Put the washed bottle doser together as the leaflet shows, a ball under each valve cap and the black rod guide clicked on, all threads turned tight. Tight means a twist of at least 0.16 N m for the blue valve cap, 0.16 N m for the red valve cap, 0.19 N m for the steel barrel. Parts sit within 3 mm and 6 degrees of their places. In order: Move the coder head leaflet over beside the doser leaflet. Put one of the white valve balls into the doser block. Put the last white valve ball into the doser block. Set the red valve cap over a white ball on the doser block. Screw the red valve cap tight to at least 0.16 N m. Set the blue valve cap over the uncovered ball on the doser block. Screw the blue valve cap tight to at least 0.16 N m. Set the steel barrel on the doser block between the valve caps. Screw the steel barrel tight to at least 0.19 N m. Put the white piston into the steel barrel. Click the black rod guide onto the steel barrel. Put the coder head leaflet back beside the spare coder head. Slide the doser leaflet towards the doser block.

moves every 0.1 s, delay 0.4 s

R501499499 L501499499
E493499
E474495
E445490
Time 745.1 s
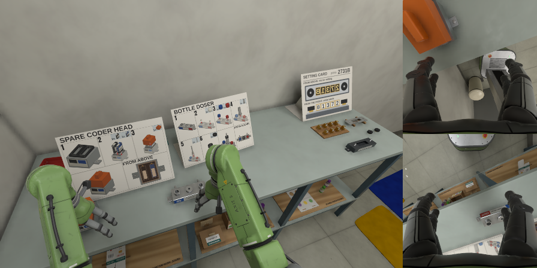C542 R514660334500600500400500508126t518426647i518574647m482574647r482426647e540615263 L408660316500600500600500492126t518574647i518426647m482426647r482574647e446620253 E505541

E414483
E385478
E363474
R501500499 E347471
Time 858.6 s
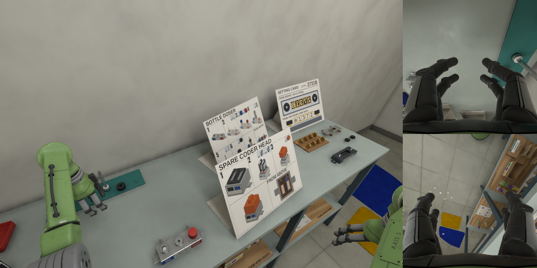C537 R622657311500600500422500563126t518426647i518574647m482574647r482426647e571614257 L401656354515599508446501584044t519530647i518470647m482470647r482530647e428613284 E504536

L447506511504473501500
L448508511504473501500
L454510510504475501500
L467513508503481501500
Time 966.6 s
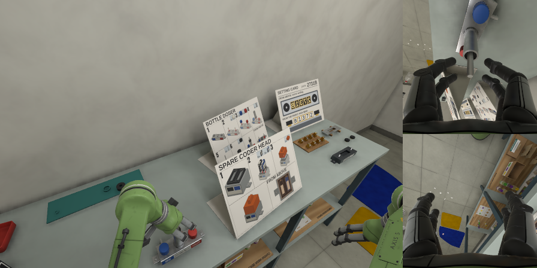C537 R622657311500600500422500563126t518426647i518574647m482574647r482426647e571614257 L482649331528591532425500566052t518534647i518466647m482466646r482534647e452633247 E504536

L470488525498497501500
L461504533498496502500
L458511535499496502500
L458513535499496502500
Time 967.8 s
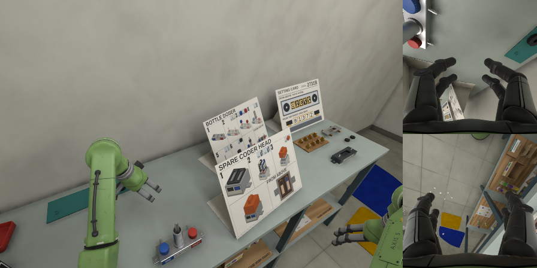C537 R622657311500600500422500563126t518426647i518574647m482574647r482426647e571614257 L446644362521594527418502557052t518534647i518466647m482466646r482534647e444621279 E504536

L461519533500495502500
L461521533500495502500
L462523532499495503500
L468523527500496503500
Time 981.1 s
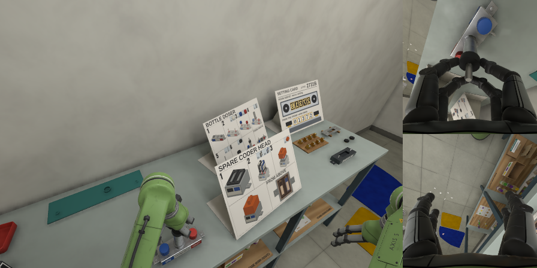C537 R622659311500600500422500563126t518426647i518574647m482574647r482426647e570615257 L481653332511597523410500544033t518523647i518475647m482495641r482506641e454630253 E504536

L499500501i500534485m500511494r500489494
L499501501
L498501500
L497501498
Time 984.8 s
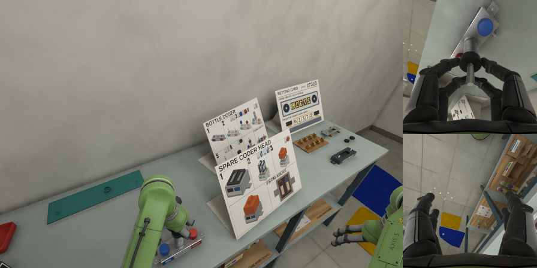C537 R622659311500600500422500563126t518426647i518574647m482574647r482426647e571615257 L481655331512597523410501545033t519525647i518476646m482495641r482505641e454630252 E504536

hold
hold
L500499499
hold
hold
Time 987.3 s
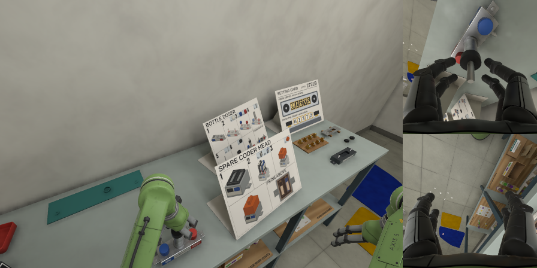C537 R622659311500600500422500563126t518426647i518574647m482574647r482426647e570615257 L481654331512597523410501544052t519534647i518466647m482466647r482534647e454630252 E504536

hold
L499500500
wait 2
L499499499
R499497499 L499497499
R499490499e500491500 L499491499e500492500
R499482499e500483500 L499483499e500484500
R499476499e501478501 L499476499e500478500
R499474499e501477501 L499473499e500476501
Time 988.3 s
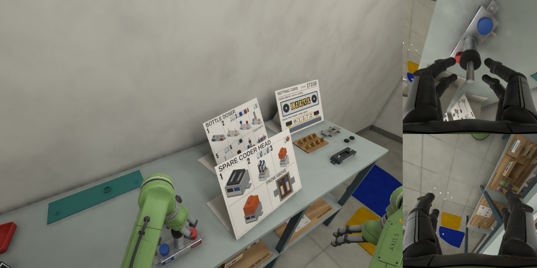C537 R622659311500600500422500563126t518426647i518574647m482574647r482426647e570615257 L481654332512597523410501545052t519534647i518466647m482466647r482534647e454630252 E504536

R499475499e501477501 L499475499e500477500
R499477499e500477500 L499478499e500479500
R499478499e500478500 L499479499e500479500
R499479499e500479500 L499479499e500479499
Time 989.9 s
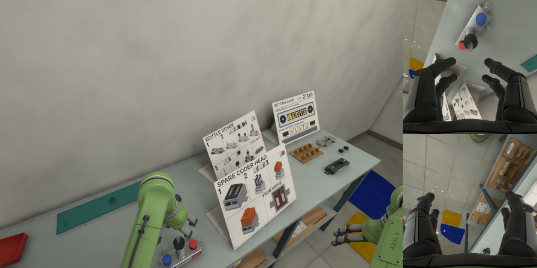C537 R622658311500600500422500563126t518426647i518574647m482574647r482426647e570614257 L482653332512597522409502542051t519533647i518467647m482467647r482533647e454629253 E504536

L516474532482465490500t500490497i500514496m500513496r500487496
Re500501500 L517475530483464489500t500498500i500501500m500501500r500499500e504465541
L519476529483465489500t500496499i500506499m500506499r500494499
L521478529483465489500t500504501i500494502m500495502r500505502
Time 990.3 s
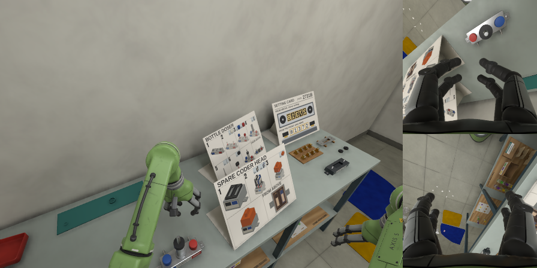C537 R622659311500600500422500563126t518426647i518574647m482574647r482426647e570615257 L488644346520598503402520491034t519525647i518475646m482475646r482525646e459612274 E504536

L522479529483464489500t500503501e502480534
L524482529483464489500e503491530
L527485529483465489500e503496527
L529489528483465489500
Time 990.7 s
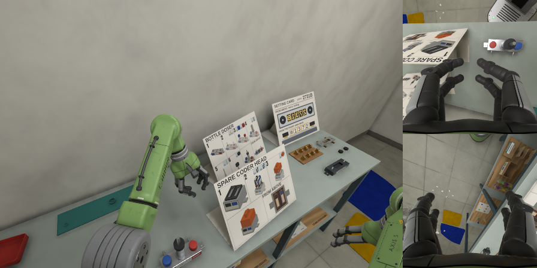C537 R622660311500600500422500563126t518426647i518574647m482574647r482426647e570615257 L496635357534594492421523443022t519520645i518481645m482481645r482519645e460600287 E504536

L530492527483464489500
L531496527483464489500
R499499498 L532501525483464489500
L534506523483464489500
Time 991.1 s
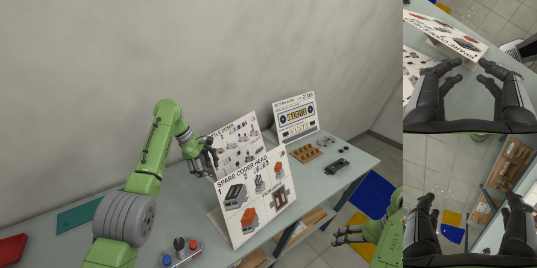C537 R622658311500600500422500563126t518426647i518574647m482574647r482426647e570615256 L510626371555583490471508405030t519523646i518477646m482478646r482522646e462590303 E504536

L535511521483464490500
L535516517483464490500
L534520513485466490500
L527519508491479493500
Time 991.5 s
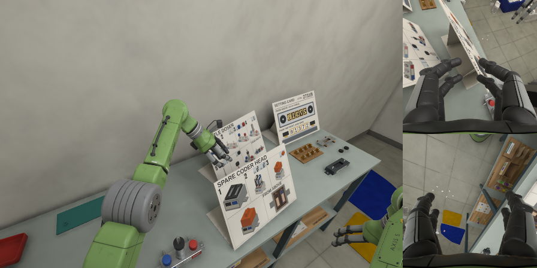C537 R622658310500600500422500563126t518426647i518574647m482574647r482426647e570615256 L525625383569573501522481405030t519523646i518477646m482477646r482522646e465590307 E504536

L519515503498492497500
L510509501
L502505499501499500500
L499500499
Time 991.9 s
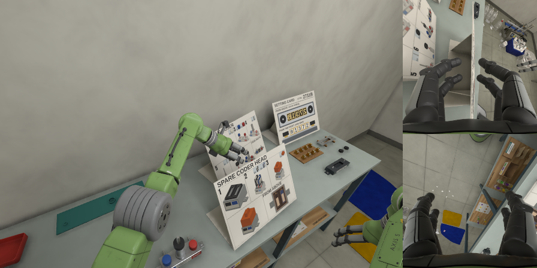C537 R622658310500600500422500563126t518426647i518574647m482574647r482426647e570615256 L538631390573566516555457428030t519523646i518477646m482477646r482522646e469593305 E504536

hold
L501500498t500497500i500502500m500502500r500498500
L508506499t500495500i500504500m500504500r500496500
L515512500i500504500
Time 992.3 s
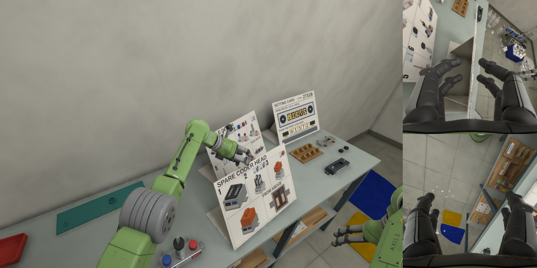C537 R622658311500600500422500563126t518426647i518574647m482574647r482426647e570615256 L542635391573566519557456431030t519523646i518477646m482477646r482522646e471595305 E504536

L518516500t500497499i500504499m500504499r500496499
L519516500t500490496i500514495m500514495r500486495
L518514500t500499500i500502500m500502500r500499500
L515512499t500495499i500507498m500507498r500493498
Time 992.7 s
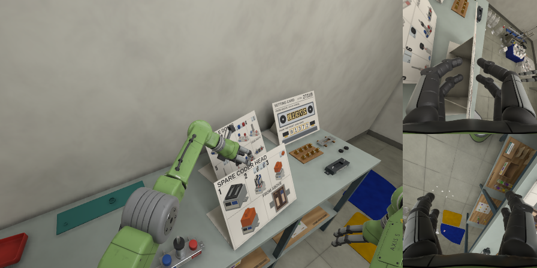C537 R622658311500600500422500563126t518426647i518574647m482574647r482426647e570615257 L546637391573566519557456430023t519519646i518480646m482480646r482519646e474596306 E504536

L508506498t500505502i500494503m500494503r500506503
L501501498r500505502
Lm500494502
L498499499
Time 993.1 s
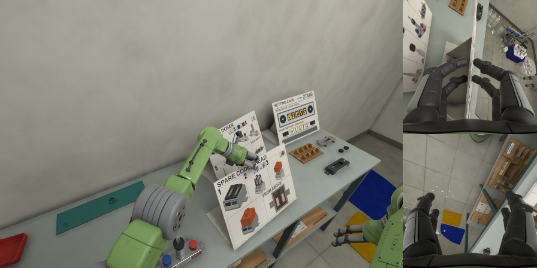C537 R622658310500600500422500563126t518426647i518574647m482574647r482426647e570615256 L553644391573566518557456430011t519514645i518487645m482487644r482513644e477596308 E504536

hold
hold
Lt500498500i500503500m500503500r500498500
Lt500496500i500505500m500505500r500496500
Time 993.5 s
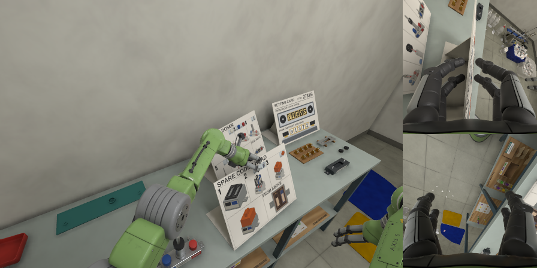C537 R622658311500600500422500563126t518426647i518574647m482574647r482426647e570615256 L555645391573565519557456430019t519518646i518482647m482482647r482517646e478597308 E504536

Lt500496500i500506500m500505500r500496500
Lt500496500i500506500m500505500r500496500
Lt500496500i500506500m500505500r500496500
Lt500496500i500506500m500505500r500496500
Lt500496500i500506500m500505500r500495500
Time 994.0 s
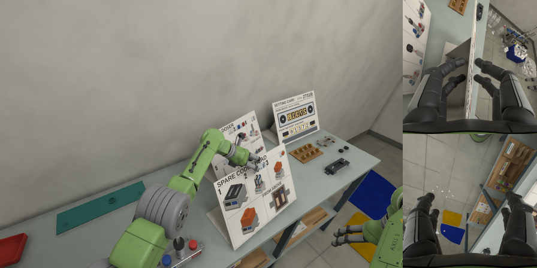C537 R622658310500600500422500563126t518426647i518574647m482574647r482426647e570615256 L555645391573566519557456430014t519515646i518485647m482485647r482515646e478596308 E504536

Lt500496500m500505500r500495500
Lt500500501i500501499m500504500r500495500
Lt500494497i500512494m500510495r500491496
Lt500481489i500529482m500527483r500474484
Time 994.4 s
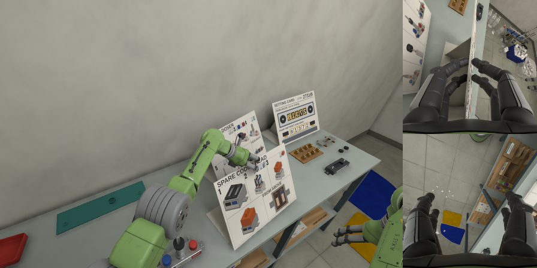C537 R622658311500600500422500563126t518426647i518574647m482574647r482426647e570615256 L555645391573566519557456430001t519509646i518492647m482492647r482510646e478596308 E504536

Lt500471481i500542468m500540469r500461470
Lt500470479i500544464m500542465r500458466
hold
Lt500471480r500459468
L498497498
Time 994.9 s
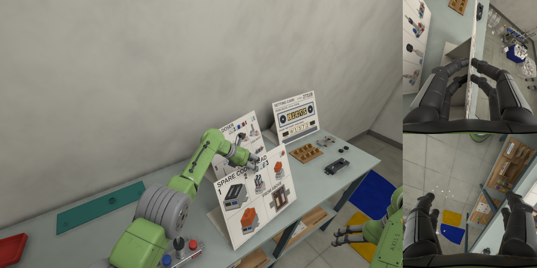C537 R622658310500600500422500563126t518426647i518574647m482574647r482426647e570615256 L555645391573566519557456430000t519507646i518494646m482494646r482507646e478596308 E504536

L497496498
hold
L498498498
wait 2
L502495494501501501500e502504497
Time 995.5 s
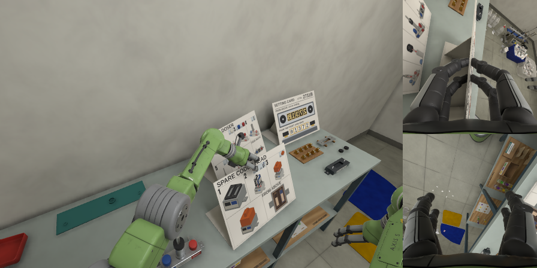C537 R622658310500600500422500563126t518426647i518574647m482574647r482426647e570615256 L554645391573565519557457430000t519506645i518495646m482494646r482506645e478597308 E504536

L505492489503502501500e503510492
L508490484505503502500e503511488
L510488481506503502500
L511488480506503502500
L512489480505503503500
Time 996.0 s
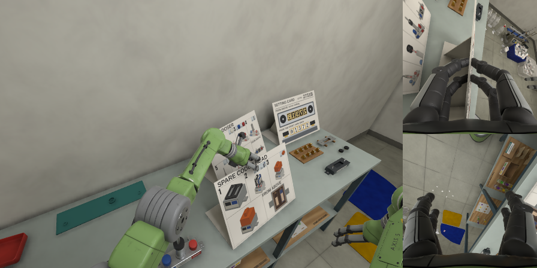C537 R622658310500600500422500563126t518426647i518574647m482574647r482426647e570614256 L556643389573566520556459429000t519506645i518495646m482494646r482506645e478598306 E504536

L511488481505504503500
L510487482506504503500
L506484485505504502500
L500479490503504502500
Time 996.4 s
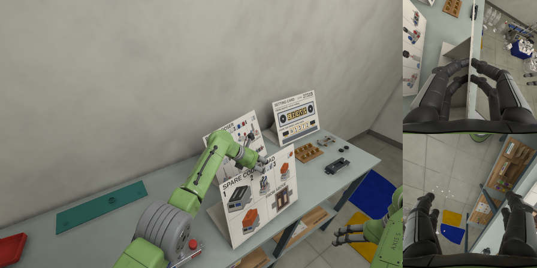C537 R622657310500600500422500563126t518426647i518574647m482574647r482426647e570614256 L560639383571566522555467423000t519506645i518495646m482494646r482506645e480602300 E504536

L492474496502505501500
L485472500501505500500
L480469502501505500500
L476466503500505500500
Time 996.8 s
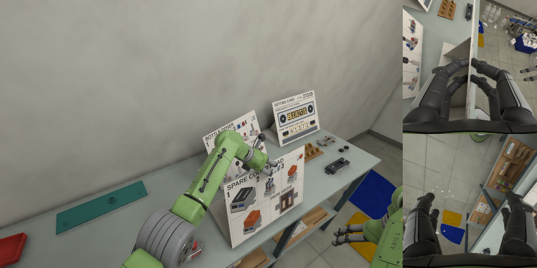C537 R622658311500600500422500563126t518426647i518574647m482574647r482426647e570614257 L564632376570568523551476418000t519506645i518495646m482494646r482506645e481601295 E504536

L472465503500505500500
L469467501500506500500
L465470500500506500500
L461474500499505500500
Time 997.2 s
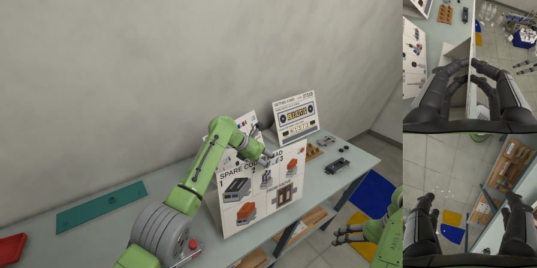C537 R622658311500600500422500563126t518426647i518574647m482574647r482426647e570614256 L558621377571568520546478414000t519506645i518495646m482494646r482506645e479597296 E504536

L459477499499505500500
Re501499501 L458479498500505500500e482491507
L458482498500505500500
L457484497499505500500
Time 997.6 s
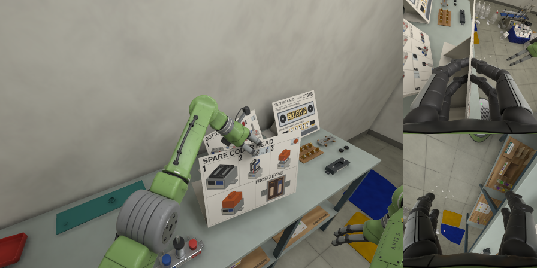C537 R622658311500600500422500563126t518426647i518574647m482574647r482426647e570614256 L544608378572568515539478411000t519506645i518495646m482494646r482506645e473590299 E504536

L458487497499504500500
L460489496500504500500
L464491496500504500500
L468493496499503500500
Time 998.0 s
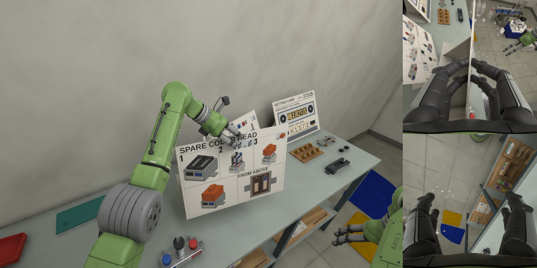C537 R622657310500600500422500563126t518426647i518574647m482574647r482426647e570614256 L527600377573568510533478408000t519506645i518495646m482494646r482506645e466586301 E504536

L474495496499502500500
L479496497
L486496498500501500500
L492497498
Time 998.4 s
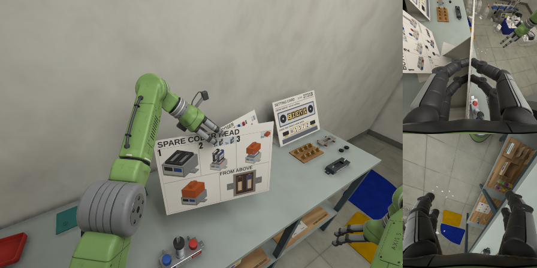C537 R622657310500600500422500563126t518426647i518574647m482574647r482426647e570614256 L509595376573568506528478406000t519506645i518495646m482494646r482506645e456581301 E504536

L494498498499501500500
L494498498
L494498498
L495498498
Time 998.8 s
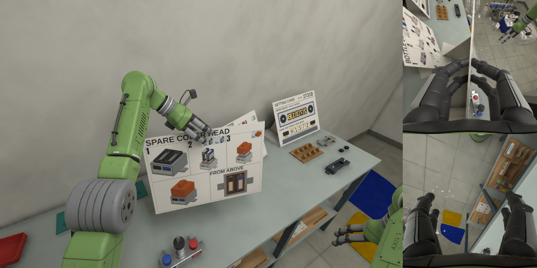C537 R622657310500600500422500563126t518426647i518574647m482574647r482426647e570614256 L503594376573568505526478406000t519506645i518495646m482494646r482506645e454580300 E504536

hold
hold
hold
hold
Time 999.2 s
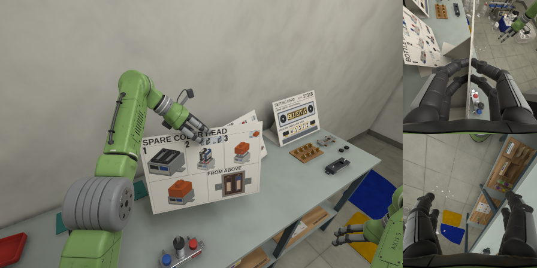C537 R622657310500600500422500563126t518426647i518574647m482574647r482426647e570614256 L501594375573568504526477406000t519506645i518495646m482494646r482506645e453579301 E504536

L499499498
L500500498
hold
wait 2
B498503501
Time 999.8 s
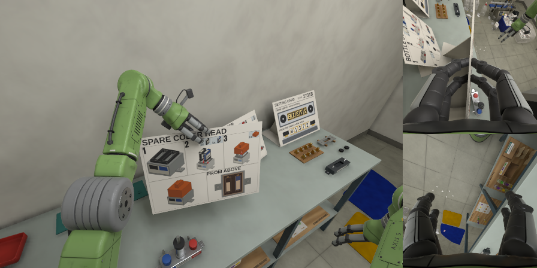C537 R622657310500600500422500563126t518426647i518574647m482574647r482426647e570614256 L501594375573568504526477406000t519506645i518495646m482494646r482506645e453579301 E504536

B493512503
L497498497 B487524505
B480535508
B474544511
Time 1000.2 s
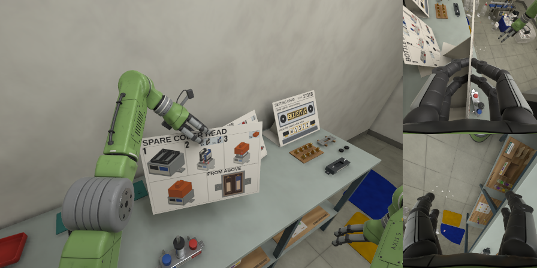C537 R622657310500600500422500563126t518426647i518574647m482574647r482426647e570614256 L501594375573568504526477406000t519506645i518495646m482494646r482506645e453579301 E504536

B471549513
B470551513
B471550512
B474546511
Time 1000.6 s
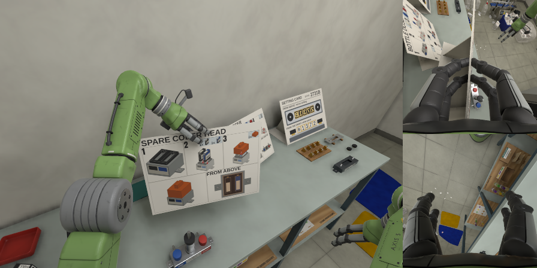C537 R620658310499600500422500563126t518426647i518574647m482574647r482426647e569613255 L500594374573568503526477406000t519506645i518495646m482494646r482506645e452579300 E504536

B478538509
B484527507
B491515504
hold
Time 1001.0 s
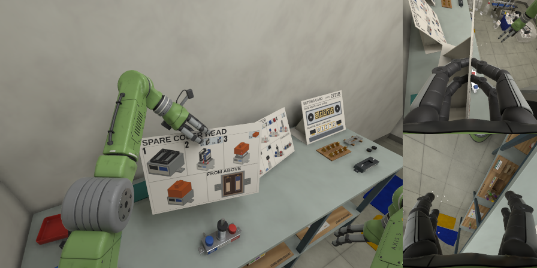C537 R623657311500600500422500563126t518426647i518574647m482574647r482426647e575614258 L502594376574568504525477406000t519506645i518495646m482494646r482506645e458579303 E504536

hold
hold
Li500543466
hold
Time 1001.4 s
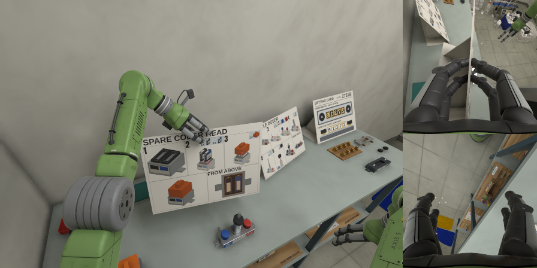C537 R623657311500600500422500563126t518426647i518574647m482574647r482426647e573614258 L502594376574568504525477406000t519506645i518495646m482495646r482506645e455579302 E504536

hold
hold
hold
hold
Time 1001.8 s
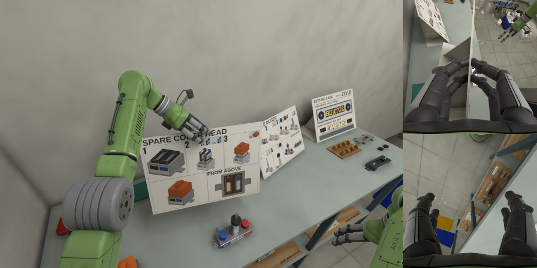C537 R622658310499600500422500563126t518426647i518574647m482574647r482426647e569614256 L501594375573568503526477406000t519506645i518495646m482494646r482506645e451579300 E504536

hold
L498499499
L493499497500499500500e497504500
Re501500501 L490500497e497507502
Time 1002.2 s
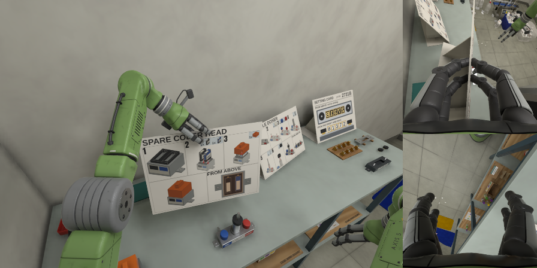C537 R622657311500600500422500563126t518426647i518574647m482574647r482426647e571614257 L501594375573568504526477406000t519506645i518495646m482494646r482506645e453579301 E504536

Re501498501 L489501497e496507503
L486501498500499500500
L482503498500498500500
L476505498500497500500
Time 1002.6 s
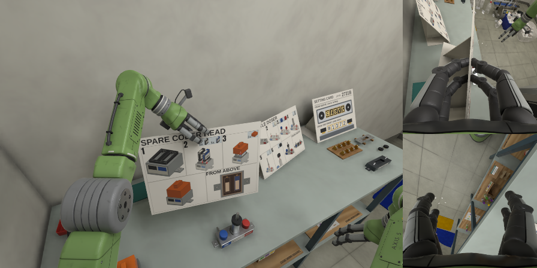C537 R622657310500600500422500563126t518426647i518574647m482574647r482426647e570613256 L500594375573568504527477406000t519506645i518495646m482495646r482506645e452579300 E504536

L471508497500497500500
L467509496500497499500
L464511495500496499500
L462513494500496500500
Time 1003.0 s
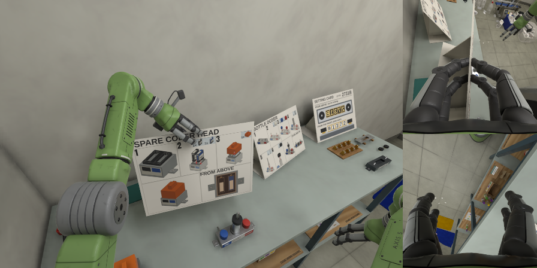C537 R622656310500600500422500563126t518426647i518574647m482574647r482426647e570612256 L492596375573568506529477407000t519506645i518495646m482494646r482506645e448582299 E504536

L463515493500496500500
L465518491500495500500
L468521489500495500500
L472525487499496500500
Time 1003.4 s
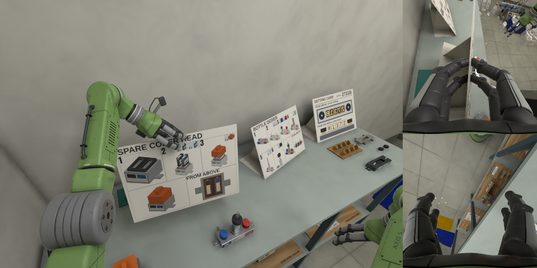C537 R622656310500600500422500563126t518426647i518574647m482574647r482426647e570612256 L479600374573567510534477409000t519506645i518495646m482495646r482506645e444584296 E504536

L477528485499497500500
L484531484500497500500
L489532484500497501500
L494530485500498501500
